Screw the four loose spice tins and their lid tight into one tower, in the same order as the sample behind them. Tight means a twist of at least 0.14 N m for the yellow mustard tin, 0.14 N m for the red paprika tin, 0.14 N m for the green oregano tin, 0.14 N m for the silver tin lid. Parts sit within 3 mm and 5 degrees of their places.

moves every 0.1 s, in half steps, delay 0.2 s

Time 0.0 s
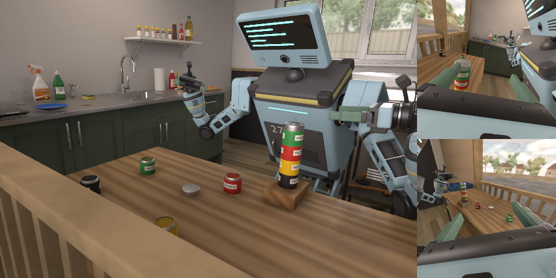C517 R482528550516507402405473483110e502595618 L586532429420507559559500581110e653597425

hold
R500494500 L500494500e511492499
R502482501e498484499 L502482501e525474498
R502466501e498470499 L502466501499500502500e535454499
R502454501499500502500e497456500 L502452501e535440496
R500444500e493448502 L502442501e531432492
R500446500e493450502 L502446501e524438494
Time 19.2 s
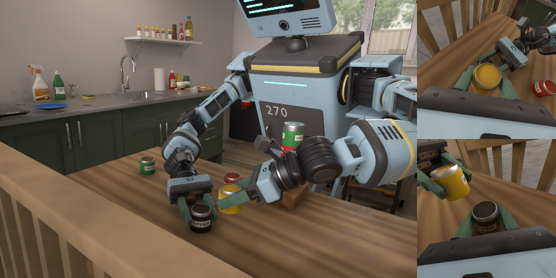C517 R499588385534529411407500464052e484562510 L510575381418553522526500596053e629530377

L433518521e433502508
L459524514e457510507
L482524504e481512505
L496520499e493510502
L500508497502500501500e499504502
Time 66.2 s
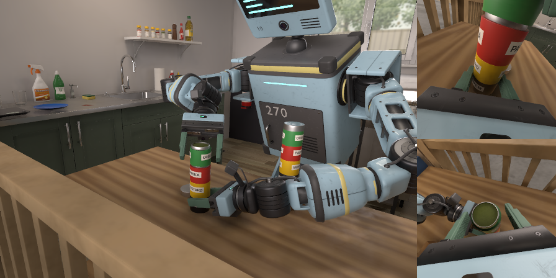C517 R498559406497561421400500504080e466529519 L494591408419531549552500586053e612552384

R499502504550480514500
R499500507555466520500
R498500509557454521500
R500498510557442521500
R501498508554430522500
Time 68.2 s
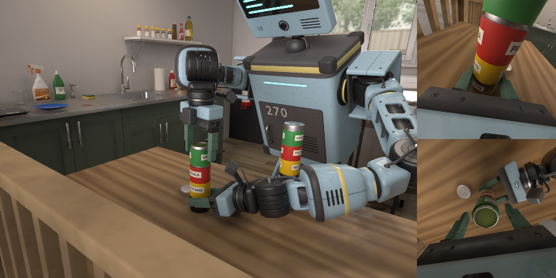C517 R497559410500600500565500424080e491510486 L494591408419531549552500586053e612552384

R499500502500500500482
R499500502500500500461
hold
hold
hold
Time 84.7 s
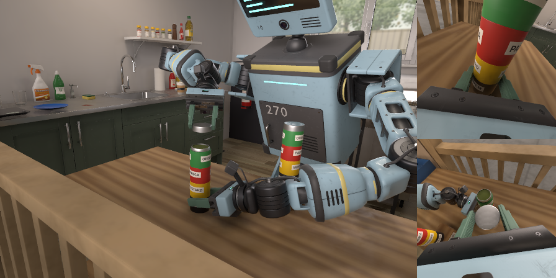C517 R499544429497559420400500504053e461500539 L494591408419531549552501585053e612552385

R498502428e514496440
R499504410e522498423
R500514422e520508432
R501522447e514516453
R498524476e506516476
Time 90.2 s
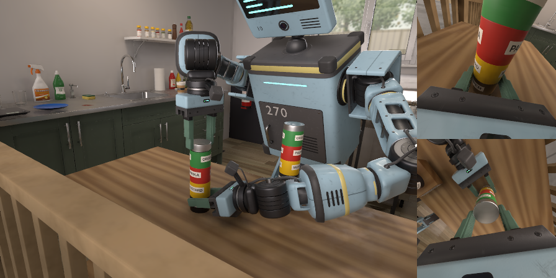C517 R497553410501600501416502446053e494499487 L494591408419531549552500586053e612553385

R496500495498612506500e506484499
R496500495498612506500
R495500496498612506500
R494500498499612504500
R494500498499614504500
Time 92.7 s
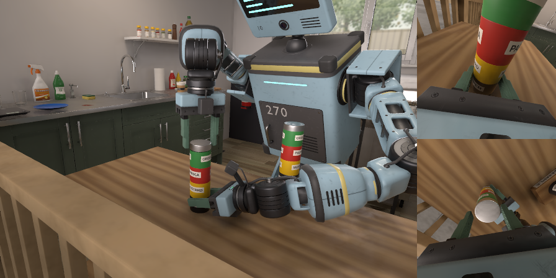C517 R497553410500600500592500538063e499489486 L494591408419531549552501586053e612552385

R500502500501422498500
R500502500501400498500
R497502500500392500500
R497502500500388500500
R498502499501388498500
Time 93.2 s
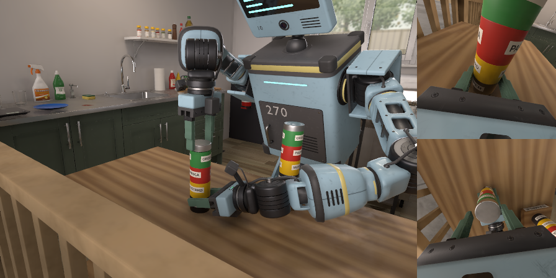C517 R497553410500600500551500586063e498491486 L494591408419531549552501586053e612552385

R500502500501388498500
R500500500500388500500
R500500500500388500500
R498502499501388498500
R498502499501388498500
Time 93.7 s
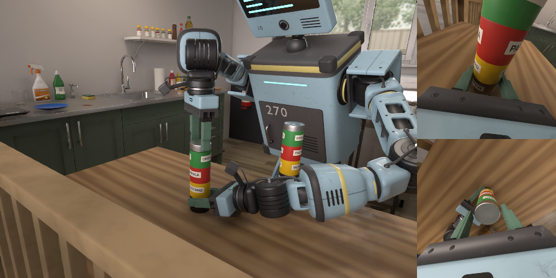C517 R497553410500600500451500587063e495494487 L494591408419531549552501586053e612552385

R498502499501388498500
R500502500501388498500
R500500500500390500500
R500500500500390500500e498498503
R500502500501388498500
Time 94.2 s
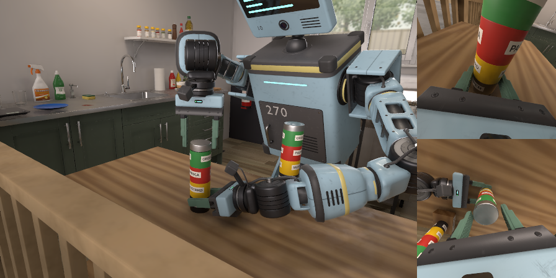C517 R497553410501600500400501502063e494498487 L494591408419531549552501586053e612552385

R500502497501386498500
R498500499501388498500
R500502500501388498500
R500502500501388498500
R498502499501392498500
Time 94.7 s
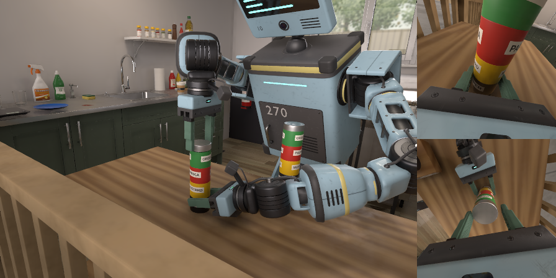C517 R497553410500600500448500415063e493499487 L494591408419531549552501586053e612552385

R498500499501412498500
R500500500501436498478
R500500500500464500500
hold
hold
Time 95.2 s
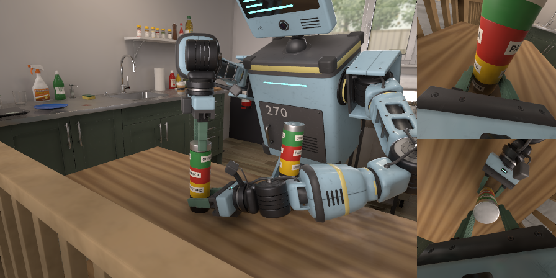C517 R497553410500600500524500403053e493501486 L494591408419531549552501586053e612552385

R498502499500504500500
R498502499500524500500
R498502499500548500500
R500502497499578502500
R500502497499600502500
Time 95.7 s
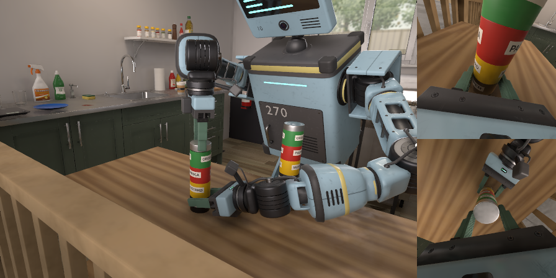C517 R497553410500600500515500401053e493501487 L494591408419531549552501586053e612552385

R498502496499610502500e505486504
R498502496499612502500
R498502496498612503500
R498502496498612503500
R498502496498612503500
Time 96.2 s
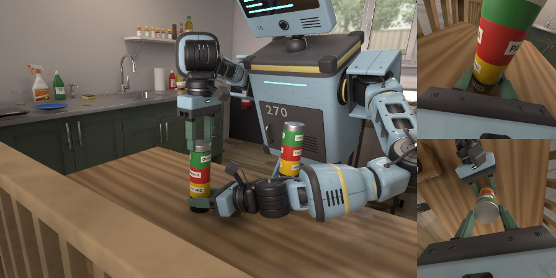C517 R497553410501600501429502430053e494499486 L494591408419531549552500586053e612552385

R496500495499612504500
R496500495499612504500
R495500496498614506500
R495500496498614506500
R494500498499612504500
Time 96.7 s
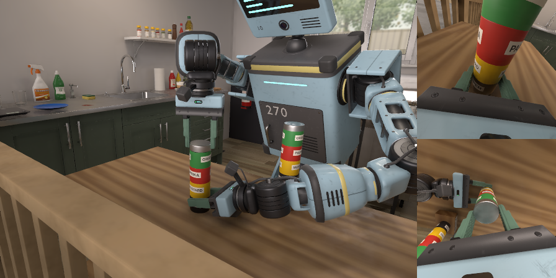C517 R497554410502600501404502526053e494498486 L494591408419531549552500586053e612552385

R496500499499612504500e511482499 Le500502500
R496500499502612504500
R497500498500612503500
R496500499500614503500
R496500499500614503500
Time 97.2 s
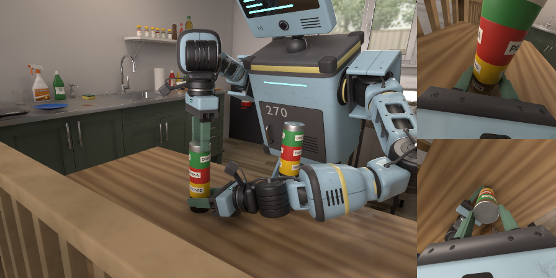C517 R497554410501600500474501597053e495494487 L494591408419532549552499586053e611552385

R496500499500610503500
R497498498502596501500
R497498498500580500500
R496498499499562502500
R496498499499550502500
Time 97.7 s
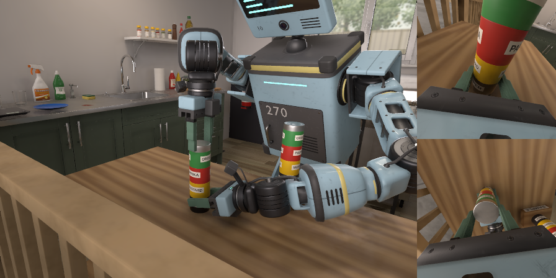C517 R497554410501600500564499576053e497492486 L494591408419532549552500586053e611552385

R497498498500538500500
R497498498500528500500
hold
R497498500499506502500
hold
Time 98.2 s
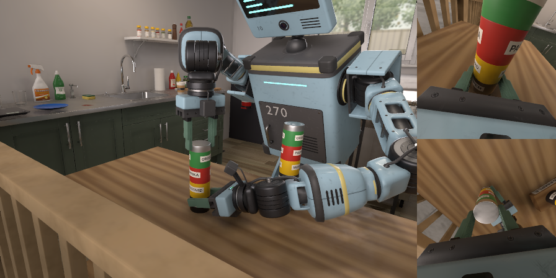C517 R497554410500600501587499548053e498491486 L494591408419532549552500585053e611552385

hold
L502508501
R497498498500502500515 L503506500500500497519
hold
L500500500500498500500
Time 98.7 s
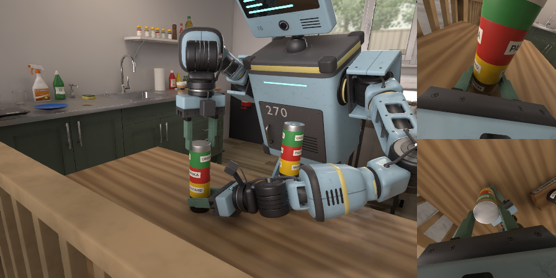C517 R497554410500600500588500548053e498490486 L494591408419532549552500585053e611552384

L500498500
R500500500500496500504 L504500498500500500505
R498492499494484501500 L516496489
R500482497489468501507e488474521 L532488479500500500507
R500466497481444505500e476462540 L554480466497500498500
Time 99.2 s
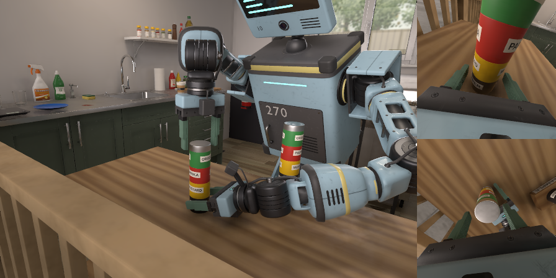C517 R497554409500600500587500549072e498491486 L495592408419532549552500585077e612552384

R501458498473424509505 L574474457495500494500
R499462507471414515500 L582468450493500487500
R498470516468410521500 L577466453489502484500
R499484527469412527500 L559474463489502484500
R502494537471414531500 L540484475493500487500
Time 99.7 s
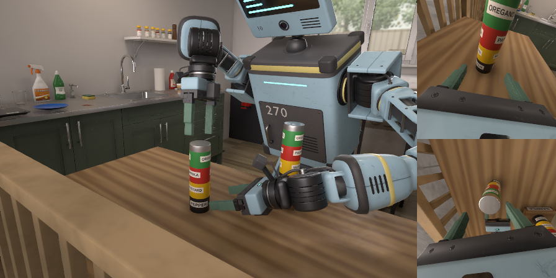C517 R497544410498597476541522588084e490482497 L513584397421539547551500586084e626543380

R505500542472418536500 L520490488
R504502544471420541500
R504504546472422546500
R503504548472426552500
R503502548473430558500e478496571
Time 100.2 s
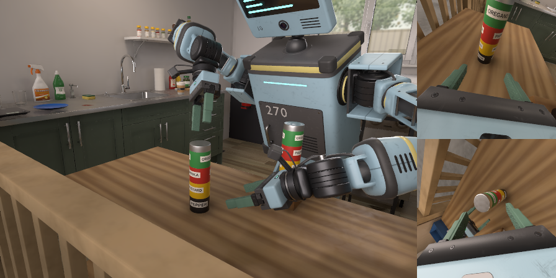C517 R498542421498585447458547578084e476479519 L520581393424547546552500586084e634535378

R503500545473432560500e482498569
R504502544475438562500e478508567
R504502544476446560500
R504500534479460550500e472542549
R501500521486474535500e476542534 L500502500
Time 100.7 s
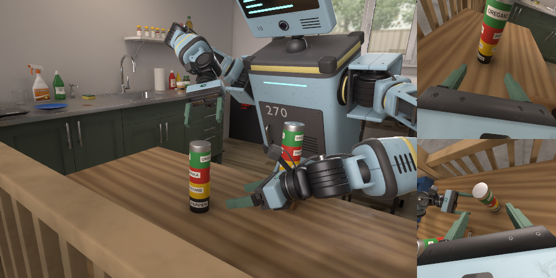C517 R500543434497566425405521522084e469479538 L520581393424547546552500586084e634535378

R500500510494486518500
R499500502498496506500
R500502500
hold
L500500500
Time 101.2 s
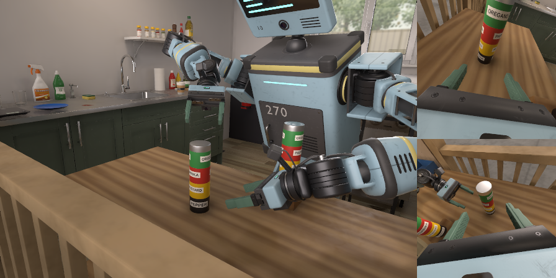C517 R500543438497557418400500504084e465486546 L520581393424547546552500586084e634535378

hold
hold
hold
hold
hold
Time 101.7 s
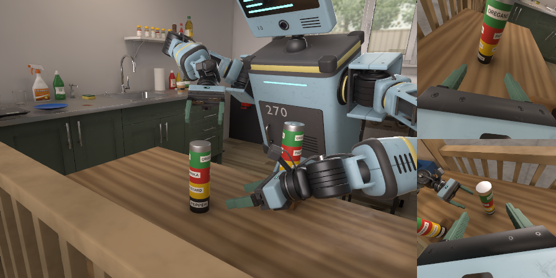C517 R500543438497557418400500504084e465486546 L520581393424547546552500586084e634535378

hold
hold
hold
hold
hold
